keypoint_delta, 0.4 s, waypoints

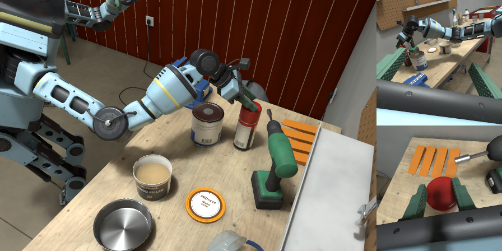R 231 568 744, 78 62 -2, -5 2 -100, 44. L -187 437 1175, 22 7 -97, -90 40 -17, 110. Camera 1658, 4 67 74, 100 -5 0

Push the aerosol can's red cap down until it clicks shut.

R500493498496505501496506501 L502500499500500501500501501
